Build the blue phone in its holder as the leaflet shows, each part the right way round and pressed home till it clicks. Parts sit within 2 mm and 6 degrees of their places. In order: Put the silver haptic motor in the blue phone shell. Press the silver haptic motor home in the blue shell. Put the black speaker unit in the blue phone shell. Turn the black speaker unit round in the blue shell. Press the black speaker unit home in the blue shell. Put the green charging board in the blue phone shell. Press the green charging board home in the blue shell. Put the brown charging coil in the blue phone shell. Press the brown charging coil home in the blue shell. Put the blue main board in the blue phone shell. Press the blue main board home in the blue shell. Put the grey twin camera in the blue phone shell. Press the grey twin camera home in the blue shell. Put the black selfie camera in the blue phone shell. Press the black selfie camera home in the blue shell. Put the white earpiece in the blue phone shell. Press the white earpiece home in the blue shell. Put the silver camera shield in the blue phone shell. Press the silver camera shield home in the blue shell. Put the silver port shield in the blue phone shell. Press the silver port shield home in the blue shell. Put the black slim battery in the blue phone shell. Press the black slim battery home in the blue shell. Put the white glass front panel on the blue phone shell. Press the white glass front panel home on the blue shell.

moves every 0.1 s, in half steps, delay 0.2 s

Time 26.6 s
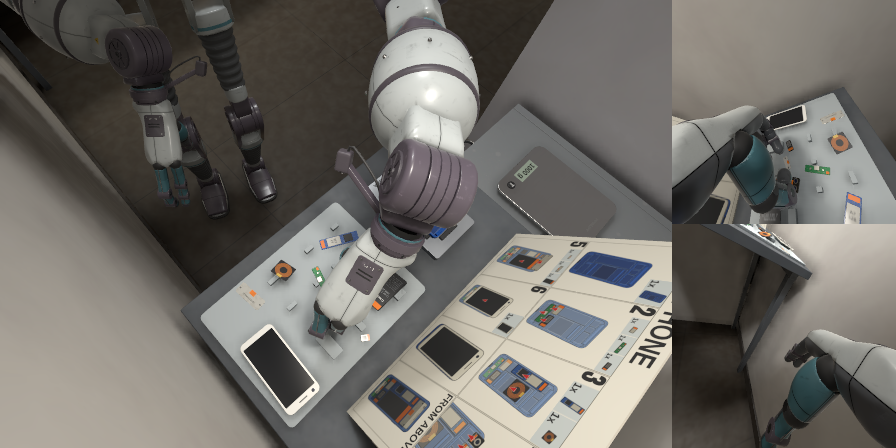C568 R427694357500600500504500400119t521486652i530630654m506630655e327639446 L508650275497600503547499588015t524467633i526418635m508446592e534616403

L489504487497498501500i500499500
hold
L502502501
hold
hold
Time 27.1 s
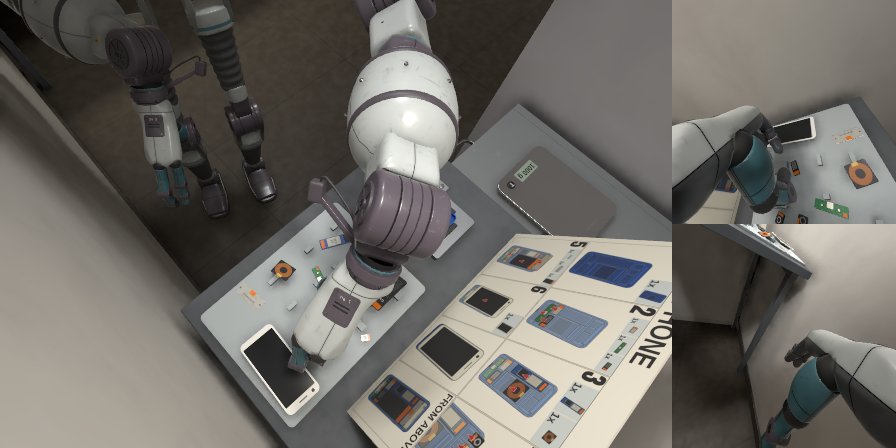C568 R427694357501600500504500400119t521486652i530630654m506630654e327639446 L504650269497600501545501589014t524466633i526417635m508446593e531616400

hold
hold
L495514504502498504500
L491526507503498507500
L489536507505500508500
L492532505
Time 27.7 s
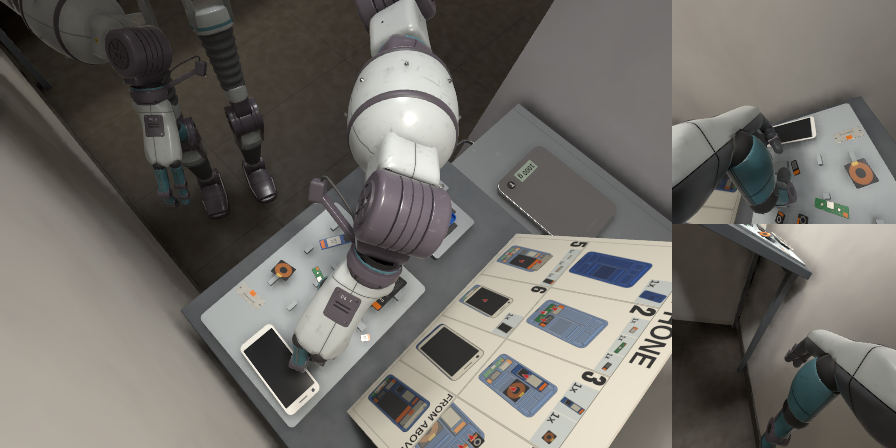C568 R427694357501600500504500400119t521486652i530630654m506630654e327639446 L503652269495600502544501590014t524466633i526417635m508446593e530617401

L495526501501500503500
L497522501
L500514500
L500512500
L500508500
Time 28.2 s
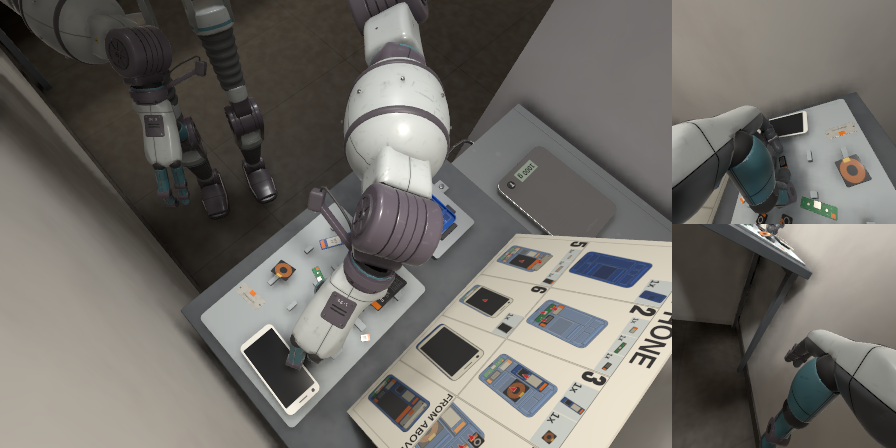C568 R426694357501600500504500400119t521486652i530630654m506630654e327639446 L502659270492600503544501590014t524466633i526417635m508446593e529619401

hold
hold
Lt500497501i500503501
Lt500496501i500504501
Lt500496500
Lt500497500i501505500
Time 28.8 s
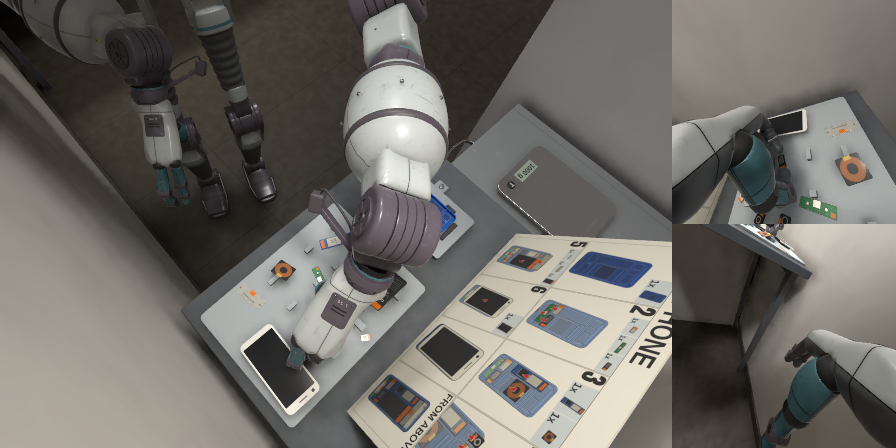C568 R426694357501600500504500400119t521486652i530630654m506630654e327639446 L502660270492600503544501590013t524465633i526418635m508446593e529619401

Li501505500
L501506503t500498500i501505500
Lt500501499i500501499
Lt500499498i500503498m500500497
Lt500497498i500505498m500501496
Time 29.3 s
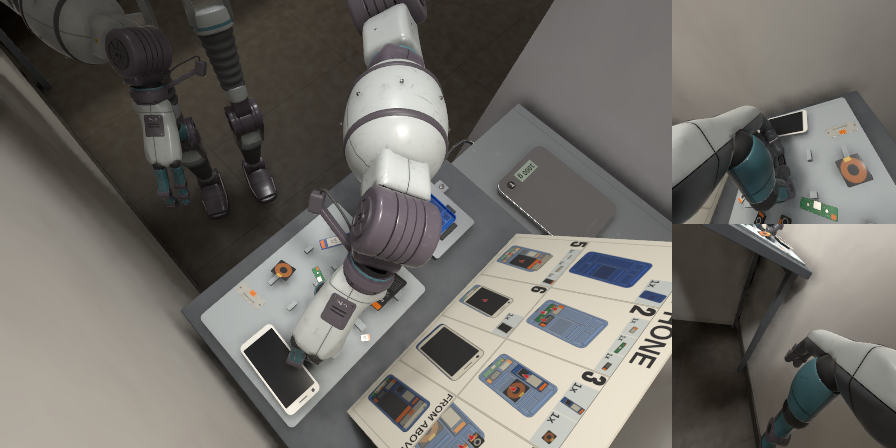C568 R426694357501600500504500400119t521486652i530630654m506630655e327639446 L502659269492600503544501590008t524462634i526422636m508446593e528619401

Lm500500496
Lt501496499i501506499m500500496
Lm500500496
Li501506498m500500496
Lt500495498m500500496
